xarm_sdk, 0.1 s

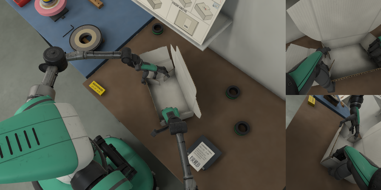R 459 -105 28, -1 -4 -100, 46 88 -4, 26, tips 16 27 123, 21 68 125, 4 67 125, -12 70 121, -28 66 109. L 552 89 55, -30 -41 -86, -92 36 15, 96, tips -3 -7 118, 31 -133 106, 4 -131 107, -11 -54 122, -31 -125 83. Base. Camera 235 -327 1183, 19 33 -92, 71 -70 -11
right.set_servo_cartesian([458.8, -105.4, 27.6, -177.6, 0.6, 152.4])
right.set_gripper_position(228)
right.move_thumb(15.8, 27.0, 123.5)
right.move_index(20.9, 68.0, 124.7)
right.move_middle(3.7, 67.5, 124.7)
right.move_ring(-12.2, 69.6, 121.5)
right.move_little(-27.6, 65.7, 109.5)
left.set_servo_cartesian([551.7, 89.0, 54.7, 170.3, -29.3, -106.6])
left.set_gripper_position(850)
left.move_thumb(-3.5, -7.4, 118.2)
left.move_index(30.5, -133.1, 105.5)
left.move_middle(3.6, -130.9, 107.1)
left.move_ring(-11.4, -54.5, 121.5)
left.move_little(-30.9, -124.9, 83.4)
base.move(0.0, 0.0, 0.0)

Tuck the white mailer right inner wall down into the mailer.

right.set_servo_cartesian([457.8, -108.4, 21.8, -177.1, 0.5, 152.4])
right.set_gripper_position(180)
right.move_thumb(15.8, 30.0, 123.5)
right.move_index(20.8, 65.9, 125.0)
right.move_middle(3.7, 64.3, 125.0)
right.move_ring(-12.2, 68.6, 121.5)
right.move_little(-27.6, 64.9, 109.5)
left.set_servo_cartesian([551.3, 89.0, 50.4, 168.7, -29.3, -105.9])
left.move_thumb(-3.7, -10.0, 118.1)
left.move_index(26.2, -131.7, 106.9)
left.move_middle(5.6, -129.1, 107.7)
left.move_ring(-11.4, -54.2, 121.4)
left.move_little(-30.8, -125.4, 83.7)
